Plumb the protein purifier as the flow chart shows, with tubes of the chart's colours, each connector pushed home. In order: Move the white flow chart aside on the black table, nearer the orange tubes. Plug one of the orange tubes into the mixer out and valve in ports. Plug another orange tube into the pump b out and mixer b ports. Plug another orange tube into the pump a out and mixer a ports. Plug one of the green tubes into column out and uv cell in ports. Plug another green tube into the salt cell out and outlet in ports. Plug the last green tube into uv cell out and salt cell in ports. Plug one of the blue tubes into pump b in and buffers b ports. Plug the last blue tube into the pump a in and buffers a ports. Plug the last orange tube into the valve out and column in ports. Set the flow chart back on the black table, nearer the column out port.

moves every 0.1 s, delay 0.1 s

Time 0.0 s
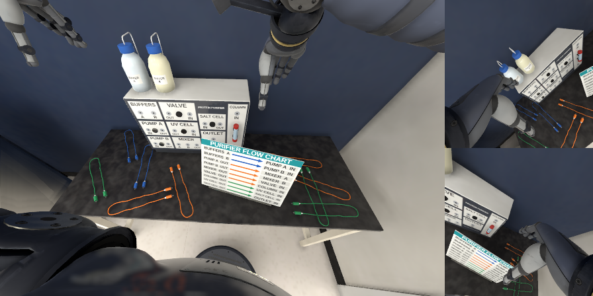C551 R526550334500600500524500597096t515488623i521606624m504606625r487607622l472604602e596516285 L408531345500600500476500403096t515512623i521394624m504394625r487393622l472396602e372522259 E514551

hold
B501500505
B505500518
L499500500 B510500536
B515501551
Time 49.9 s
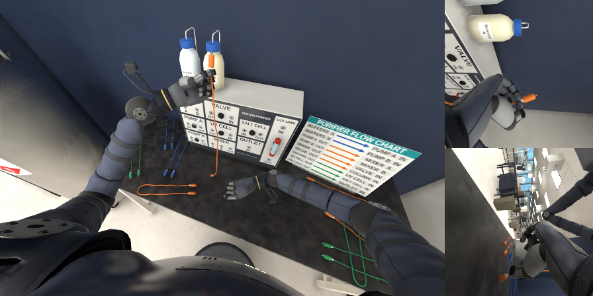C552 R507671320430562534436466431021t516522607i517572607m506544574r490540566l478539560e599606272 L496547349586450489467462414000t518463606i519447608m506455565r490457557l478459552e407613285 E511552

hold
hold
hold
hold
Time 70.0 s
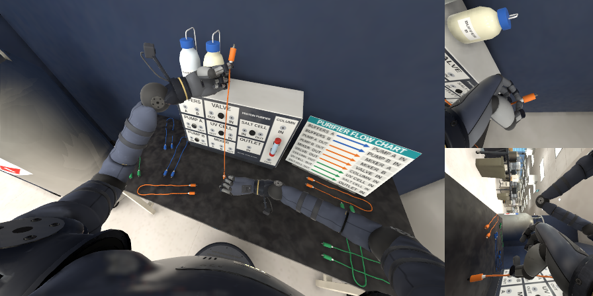C552 R505660325441551563419464454021t516522607i517572607m506544574r490540566l478539560e605611259 L509544353592463488474465410000t518463606i519447608m506455565r490457557l478459552e414608297 E511552

R509528516510493493500
R511532521512490491500
R512532524513489489500
R510528522511491489500
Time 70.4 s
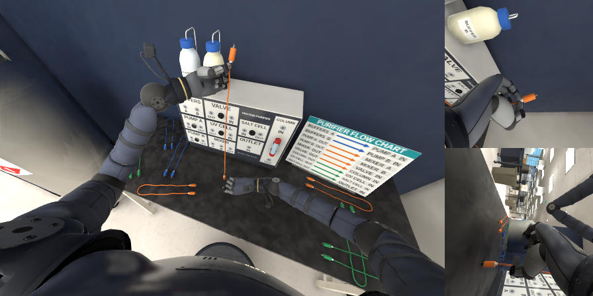C552 R509672332439547564423481440021t516522607i517572607m506544574r490540566l478539560e597613265 L509544353592463488474465410000t518463606i519447608m506455565r490457557l478459552e414608297 E511552

R506522519508493490500
R499513516505496493500
R494506512503498497500
R494502506501499499500
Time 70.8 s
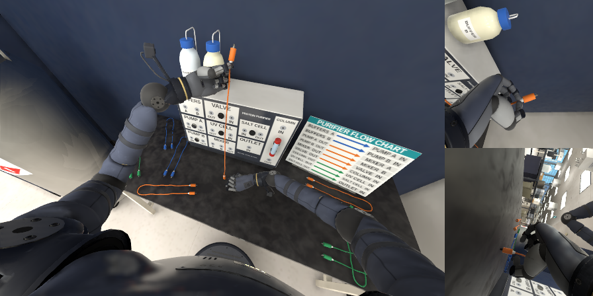C552 R510680340439547563427497431021t516522607i517572607m506544574r490540566l478539560e589613272 L509544353592463488474465410000t518463606i519447608m506455565r490457557l478459552e414608297 E511552

hold
hold
hold
hold
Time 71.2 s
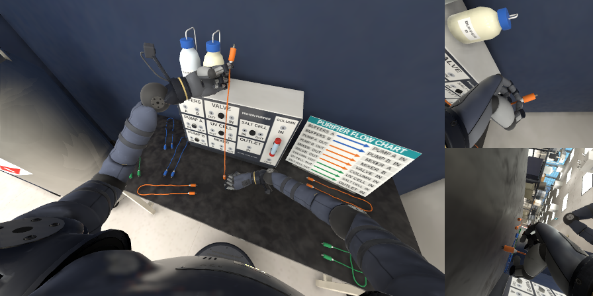C552 R509680341438547563428498431021t516522607i517572607m506544574r490540566l478539560e589613272 L509544353592463488474465410000t518463606i519447608m506455565r490457557l478459552e414608297 E511552

L500501500
L500503500
L500505500
L500507500
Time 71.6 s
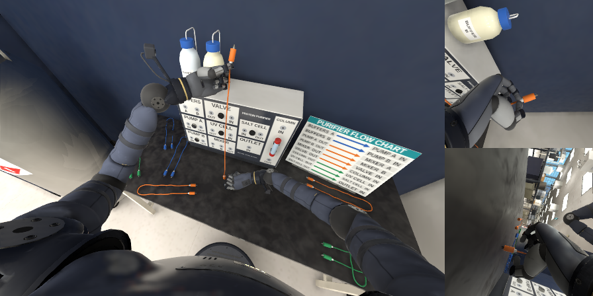C552 R509680341438547563428498431021t516522607i517572607m506544574r490540566l478539560e589613272 L509545353592463488474465410000t518463606i519447608m506455565r490457557l478459552e414609296 E511552

L500507500
L500506499
L500505499
L500504500
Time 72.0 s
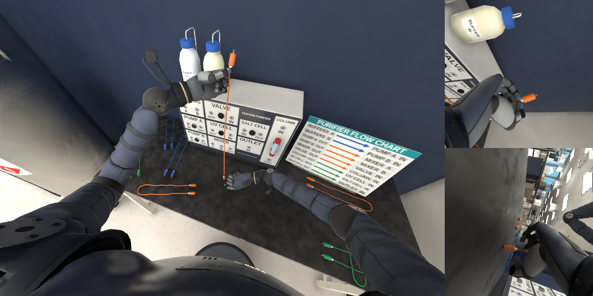C552 R509680341438547563428498431021t516522607i517572607m506544574r490540566l478539560e589613272 L509548353592463488474465410000t518463606i519447608m506455565r490457557l478459552e413610295 E511552

hold
hold
hold
hold
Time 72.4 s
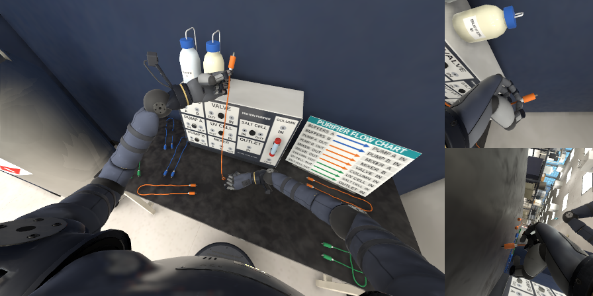C552 R509680341438547563428498431021t516522607i517572607m506544574r490540566l478539560e589613272 L509549353592463488474465410000t518463606i519447608m506455565r490457557l478459552e413610294 E511552

hold
hold
hold
hold
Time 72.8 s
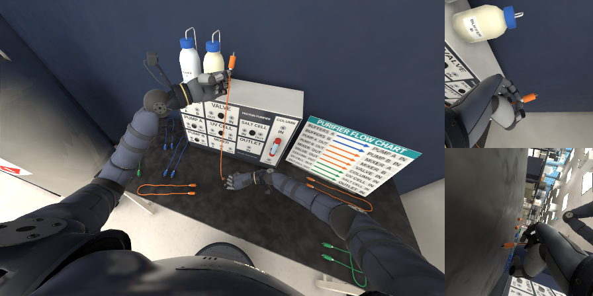C552 R509680341438547563428498431021t516522607i517572607m506544574r490540566l478539560e589613272 L509549353592463488474465410000t518463606i519447608m506455565r490457557l478459552e413610294 E511552

hold
hold
hold
hold
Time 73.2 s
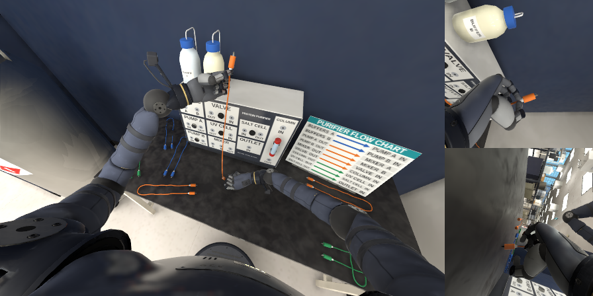C552 R509680341438547563428498431021t516522607i517572607m506544574r490540566l478539560e589613272 L509549353592463488474465410000t518463606i519447608m506455565r490457557l478459552e413610294 E511552

hold
hold
hold
hold
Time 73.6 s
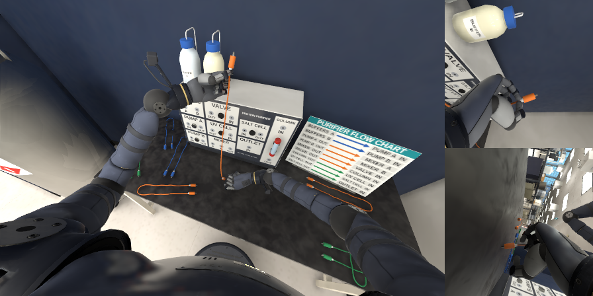C552 R509680341438547563428498431021t516522607i517572607m506544574r490540566l478539560e589613272 L509549353592463488474465410000t518463606i519447608m506455565r490457557l478459552e413610294 E511552

hold
R498501498503501498500t501505500i500496501
R495502496506501496500
R492503494509502495500i501495500
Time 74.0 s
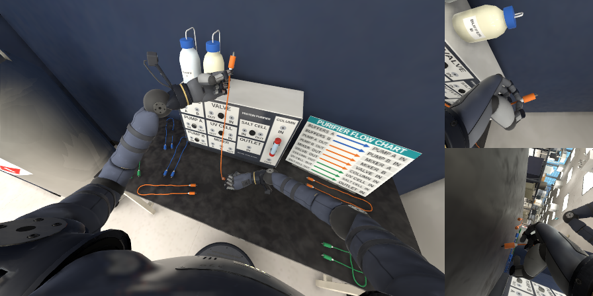C552 R508681341440546565427501432018t517524607i517570608m506544574r490540566l478539560e590613271 L509549353592463488474465410000t518463606i519447608m506455565r490457557l478459552e413610294 E511552

R490503494512503494500i500497500
R490503495514503492500t500498499i500499499
R491502497515503492500t500501499i501496499m500500499r500500499l501500499
R491502499515503492500t500501500i500499500m500499500r500501500l501500500
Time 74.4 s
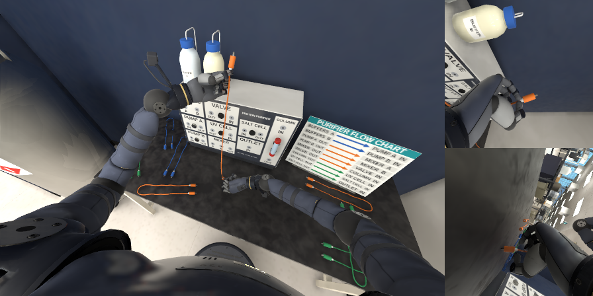C552 R505682339447539575426521437014t517526606i517566607m506544574r490540566l478539560e592615268 L509549353592463487474465410000t518463606i519447608m506455565r490457557l478459552e413610294 E511552

R492502501513503493500t500503499i500497499m500500499r500500499l500500499
R491500504508502495500t500501500i499502500m500500501r500500501l500500501
R490499507l500500501
R492498508501500500500i500502501l501500500
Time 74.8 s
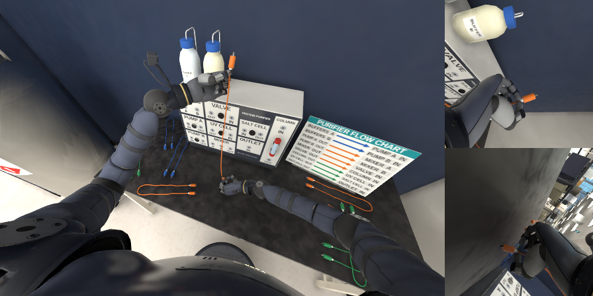C552 R501682340453531582426537444011t517528606i518565607m506543574r490540566l479539560e590615269 L509549353592463488474465410000t518463606i519447608m506455565r490457557l478459552e413610295 E511552

R495499506
Rl500500499
R499499501
hold
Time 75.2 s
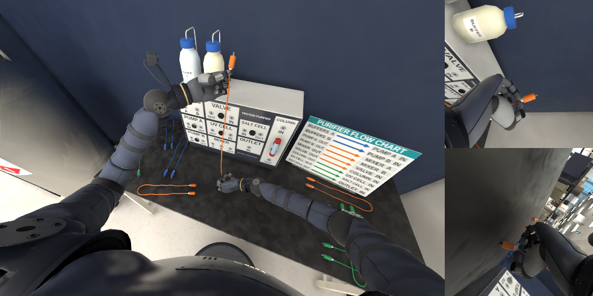C552 R499681342452531582426537444012t517528606i518567608m506543575r490540567l479539559e588616269 L509549353592463488474465410000t518463606i519447608m506455565r490457557l478459552e413610294 E511552

R500500500
Rt500504500i500496500
Rt500505500i500495500
Ri500495500
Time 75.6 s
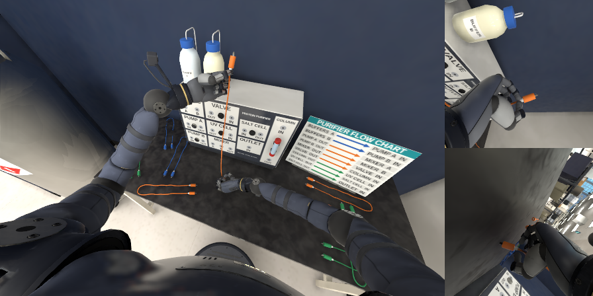C552 R499681342452531582426537444007t517531606i518564608m506543575r490540567l479539559e588616269 L509549353592463488474465410000t518463606i519447608m506455565r490457557l478459552e413610294 E511552

Ri500495500
Ri501495500
Rt500501500i501495500
Rt500502500i501495500
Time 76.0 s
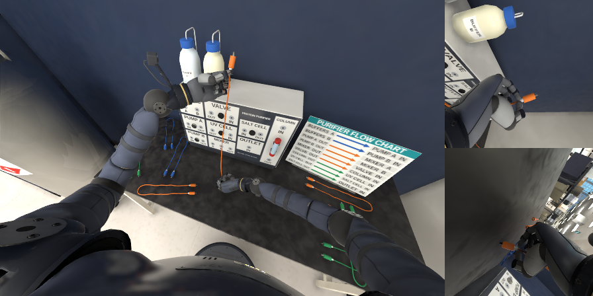C552 R499681342452531582426537444002t517534606i519558608m506543574r490540567l479539559e588616269 L509549353592463488474465410000t518463606i519447608m506455565r490457557l478459552e413610294 E511552

Rt500503500i500495500
Rt500503500i500495499
Rt500503500
Rt500503500i501495499
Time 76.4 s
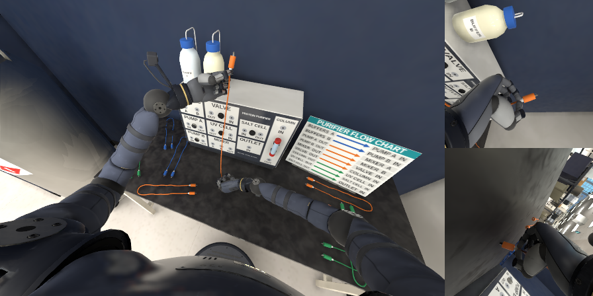C552 R499682342452531582426537444000t517536607i519553608m506543574r490540567l479539559e588616269 L509549353592463488474465410000t518463606i519447608m506455565r490457557l478459552e413610294 E511552

Rt500504500i500499500
Rt500500499
Rt501504498i501496498m500500499r500500499
Rt501504497i501495497m500500497r500500497l500500497
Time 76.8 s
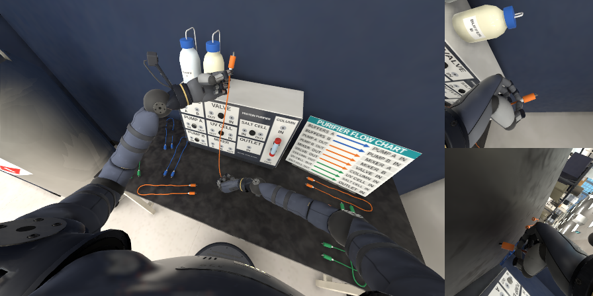C552 R499682342452531582426537444000t517537607i519553609m506543574r490540566l479539559e588616269 L509549353592463488474465410000t518463606i519447608m506455565r490457557l478459552e413610294 E511552

Rl501500497
Rm500500497r500500497
Rm500500497r500500497l501501498
Rm500500497r500500497l500500498
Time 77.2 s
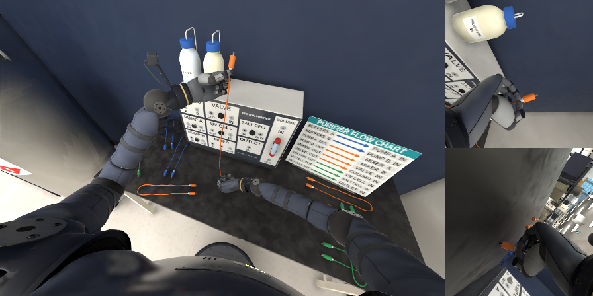C552 R499682342452531582426537444000t517537607i519552608m506544570r490540563l479539556e588616269 L509549353592463488474465410000t518463606i519447608m506455565r490457557l478459552e413610294 E511552

Rt501505498i501495497m500500497r500500497l500500498
Rm500500497r500500497l500500498
Rm500500497l500501498
R500499500m500500497r500501498
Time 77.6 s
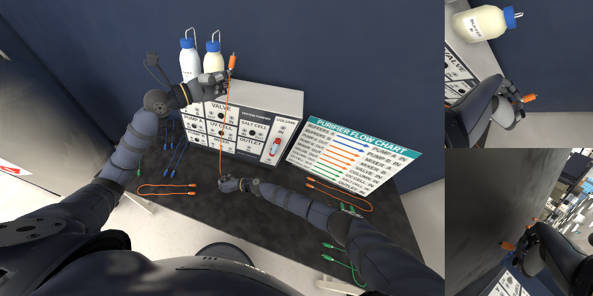C552 R499681342452531582426537444000t517537607i519552608m507544567r490540559l479540553e588616269 L509549353592463488474465410000t518463606i519447608m506455565r490457557l478459552e413610294 E511552

R500495500t501506497l500501499
R500492499m500501498r500501498l500501499
R500494499i501494497m500501498l500501499
Rr499501499l500501499
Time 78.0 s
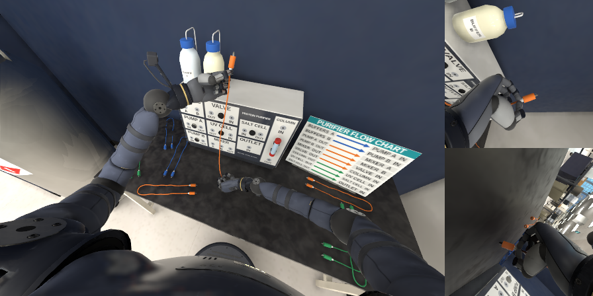C552 R499679342452531582426537444000t517537607i519552608m507545564r490541557l478541552e590614270 L509549353592463488474465410000t518463606i519447608m506455565r490457557l478459552e413610294 E511552

Rr499501499
hold
R500500500r500501499
R500496500t501507496r500501499
R500487500i502494496
R500477501501499499500
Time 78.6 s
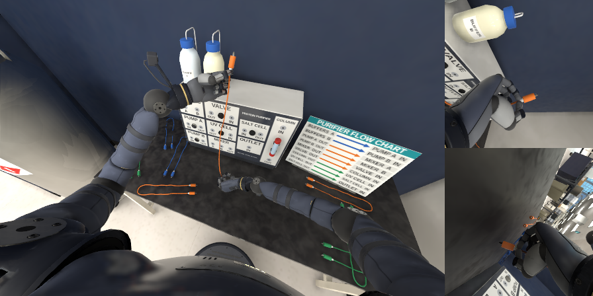C552 R499677342452531582426537444000t518537607i519552608m507545563r490543556l478542551e591612272 L509549353592463488474465410000t518463606i519447608m506455565r490457557l478459552e413610294 E511552

R501469501502497499500i501493496
R502472500507492497500t500507496
R502485500514484494500
R501495501520478491500t501508496i501493496 L499504498499499501500
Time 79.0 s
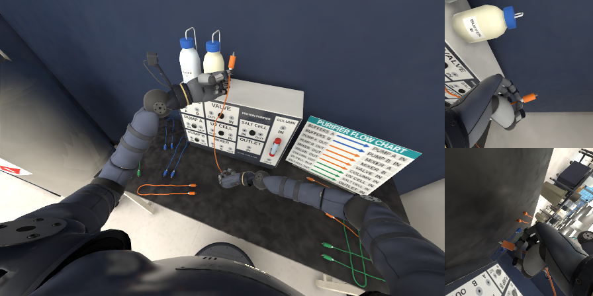C552 R499666342444524579436547440000t517537606i520551608m507545563r490543556l478542551e596605276 L509549353592463488474465410000t518463606i519447608m506455565r490457557l478459552e413610294 E511552

R501497502522477489500 L496513497497498503500
R500493504523478487500 L491526495494497505500
R499487507524479485500 L486539494489496508500
R498477509524481483500t500509495i498493495 L482549493485495511500
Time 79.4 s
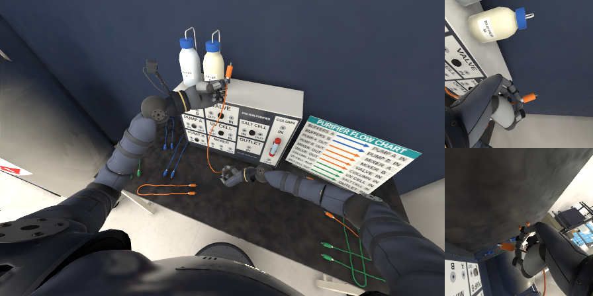C552 R498663343423512563467577445000t518537607i523551608m507545563r490543556l478542551e596602279 L505560352595469495481455413000t518463606i519447608m506455565r490457557l478459552e408612288 E511552

R498465511523485482500 L479556494483494513500r500501500e473498474
R501457513521490483500 L479560496482494514500t501495498i501505497m500500499
R503452512518495486500 L481562498482494514500t501494497i501506496r500500499
R504448511515499488500 L483563500482494514500t501493497i501507496m500500498l500499499
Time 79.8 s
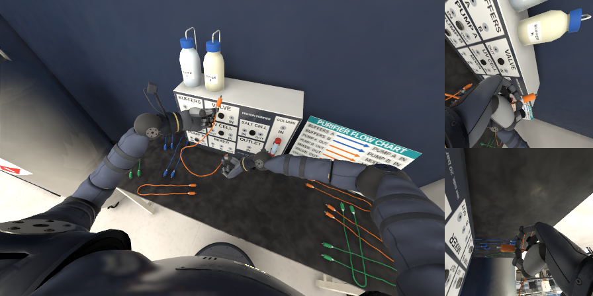C552 R498646348417513553496595469000t518538606i524551608m507545563r490543556l478542551e599579292 L497586351599488509499432427000t518463606i519447608m507455564r490458557l478459552e398611277 E511552

R507444512512503489500e508459508 L487563501483494513500t501492496
R509443515511506490500e508469503 L491563501484495513500i502508495r499499499
R510443519510508491500 L496564502485495512500t501492496
R509451523508508492500 L500565503485495511500
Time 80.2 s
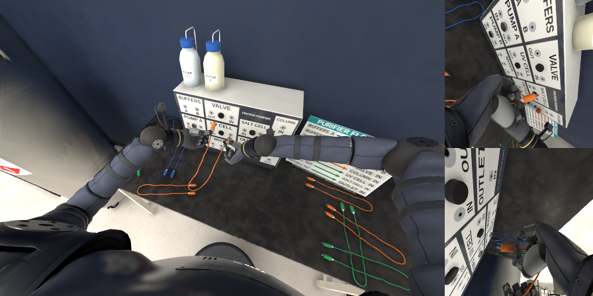C552 R502621355423516562509599485000t518538606i524551608m507545563r490543556l478542551e602564294 L492614352598510518518418446000t517462606i525449608m507455563r490457556l478458551e397613273 E511552

R506465528506507493500 L504565503486495511500i496506496
R503480528504506495500 L508564505487496510500e520511505
R501492524 L512564506488496509500e525512508
R500499517 L516562509489496509500e531514510
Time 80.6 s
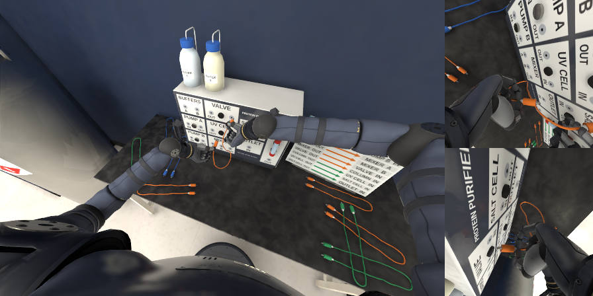C552 R504611366429518569516598491000t518538606i524551608m507545563r490543556l478542551e598558297 L495643353594527520533412464000t516461606i522448608m507455563r489457556l478458551e406618275 E511552

R500501508 L520559512489496509500t502496498i498505497e537514515
R501500502501501500500 L524551515490496509500i498504497m500501502r500501502l501501501e541510520
L525539519491497507500m500501503r500501503l501501502
R500500499 L523525520494498505500
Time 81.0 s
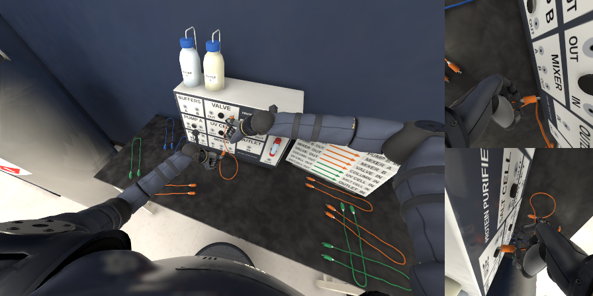C552 R504611368430517569515598491000t518538606i524551608m507545563r490543556l478542551e597558297 L505665360589541519544413479000t516461606i519448608m507456565r490458558l478459552e422623283 E511552

L518513518497498503500i501504498m500500503r500501502l500501502
L511505513499499502500
L505501507
hold
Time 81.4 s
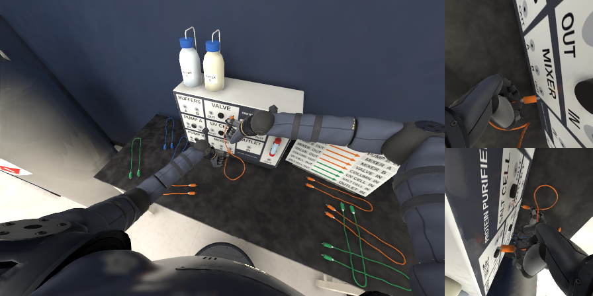C552 R504612368430517569515598491000t518538606i524551608m507545563r490543556l478542551e597559297 L510669366588544519547413482000t516461606i519448608m507456567r490459560l478460554e431622288 E511552

Lt502497499m500500499r500499499l501500499
hold
Lm500500498l501499499
Lr500500499
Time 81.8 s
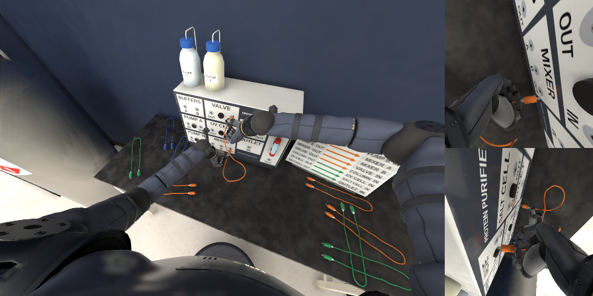C552 R504612368430517569515598491000t518538606i524551608m507545563r490543556l478542551e597559297 L510669366588544519547414482000t516462606i520448608m507456566r490458559l479460553e431622288 E511552

hold
hold
L499501500496498501500
L498502501492496502500
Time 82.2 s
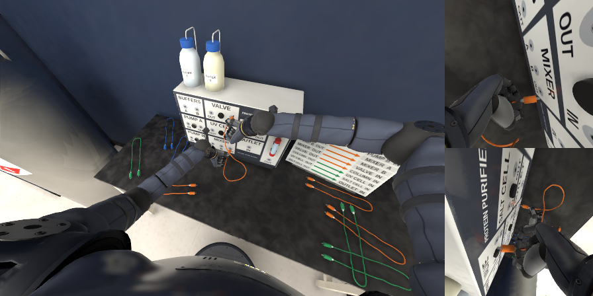C552 R504612368430517569515598491000t518538606i524551608m507545563r490543556l478542551e597559297 L510669366587545519548414485000t516462606i520448608m507456565r490458559l479459553e432622289 E511552

L498502502490496503500
L499503501491497503500
L499502501495498502500
hold
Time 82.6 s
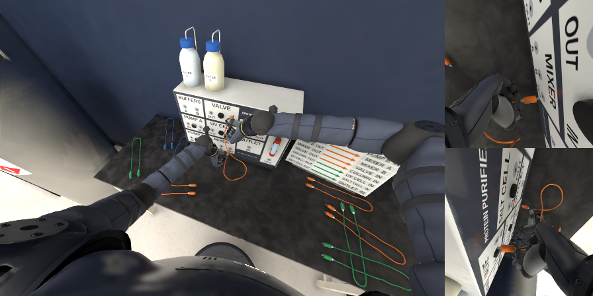C552 R504612368430517569515598491000t518538606i524551608m507545563r490543556l478542551e597559297 L509671366585550518551414497000t516462606i520448608m507456565r490458559l479459553e434620291 E511552

hold
L500499499500500500500
hold
hold
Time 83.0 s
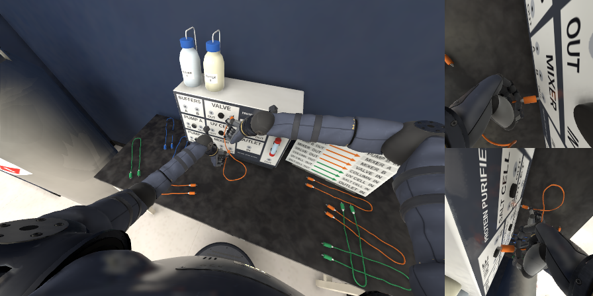C552 R504612368430517569515598491000t518538606i524551608m507545563r490543556l478542551e597559297 L509670366585550518551414498000t516462606i520448608m507456565r490458559l479459553e435620292 E511552

L501500501
L502500502
L502499503
L502499504
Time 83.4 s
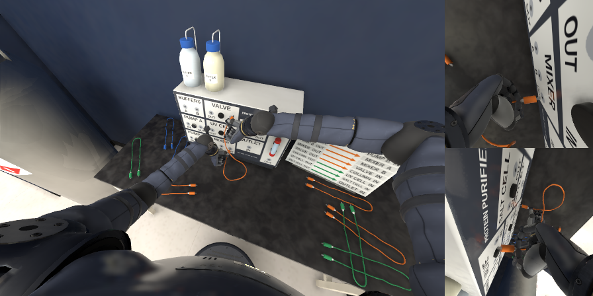C552 R504612368430517569515598491000t518538606i524551608m507545563r490543556l478542551e597559297 L510670367585550518551414498000t516462606i520448608m507456565r490458559l479459553e435620292 E511552

L502498504
L502496503
L501496503
L502497505t502496498
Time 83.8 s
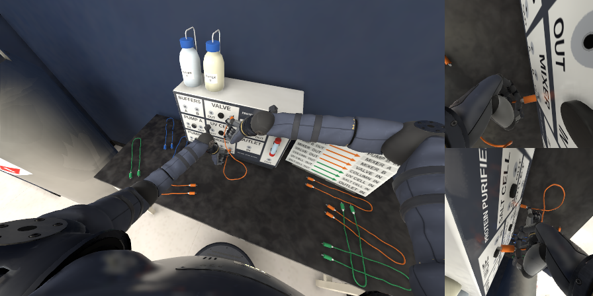C552 R504612368430517569515598491000t518538606i524551608m507545563r490543556l478542551e597559297 L510669368585551517552414498000t516462606i519448608m507456565r490458559l479459553e436619293 E511552

L502498506
hold
hold
Lm500500501r500500501
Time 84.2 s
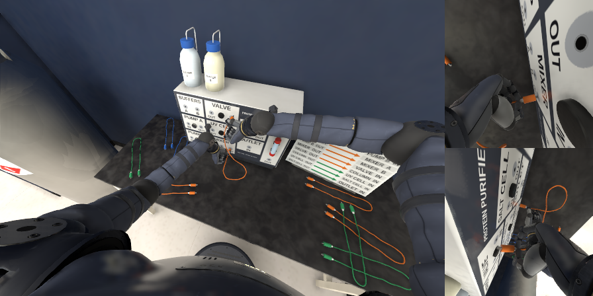C552 R504611368430517569515598491000t518538606i524551608m507545563r490543556l478542551e597559298 L511669369585551517552414498000t516462606i519448608m507456565r490458559l479459553e437619294 E511552

Lt503495498i501505497
Li501506497
L501499505t503494497r500500499
L504498510t503493497i501507496m500499499
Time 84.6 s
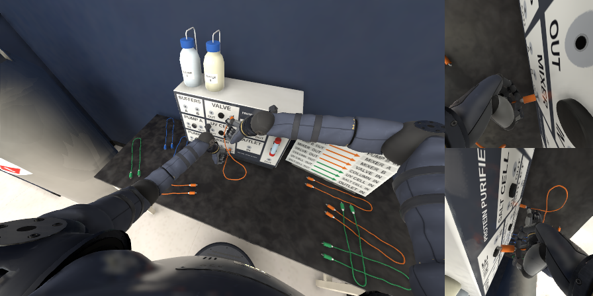C552 R504611368430517569515598491000t518538606i524551608m507545563r490543556l478542551e597559298 L510669369584551517552414498000t516462606i520448608m507456566r490458559l479459553e437619295 E511552

L507497516
L507496518t503492496i500508495m500499498r500499498l500500499
L507496518
hold
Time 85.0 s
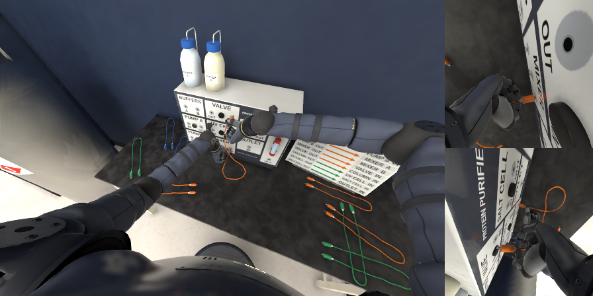C552 R504611369430517569516598492000t518538606i524551608m507545563r490543556l478542551e598559299 L512669373584551517552415498000t513460605i520447608m507455564r490457557l478459552e440618298 E511552

hold
L503497508m500500499r500500499l500499499
L501497504
L500498500
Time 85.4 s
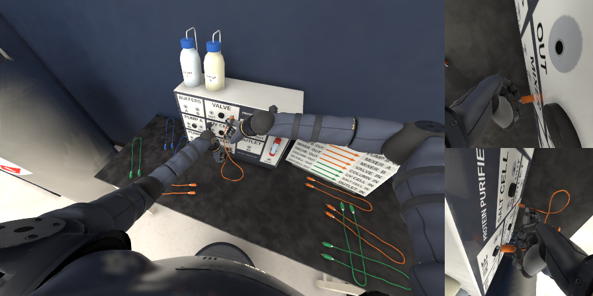C552 R504611368430517569516598491000t518538606i524551608m507545563r490543556l478542551e597559298 L511669372584551518552414498000t513460605i520447608m507455564r490457556l478458551e440618296 E511552

L498499496
L499499496
L499499497
Lt504494497i501507496m500500499
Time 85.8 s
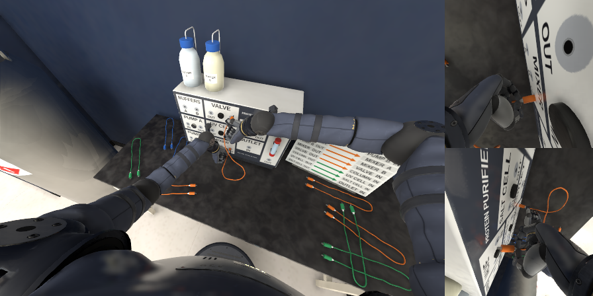C552 R504612368430517569515598491000t518538606i524551608m507545563r490543556l478542551e597559297 L511669370585550518551414498000t515461606i520448608m507455563r490457556l478458551e438619294 E511552

Lt503493497i501508496
hold
hold
Lt503492496i501508495
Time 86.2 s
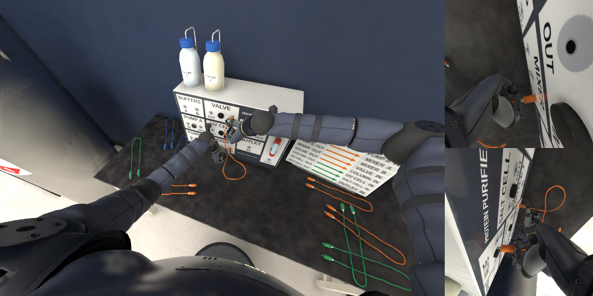C552 R504612368430517569515598491000t518538606i524551608m507545563r490543556l478542551e597559297 L511669370585550518551414498000t516461606i520448608m507455562r490457556l478458551e438619294 E511552

hold
hold
Lt502496498i501505497m500500501
Lm500501503r500501502l501501502
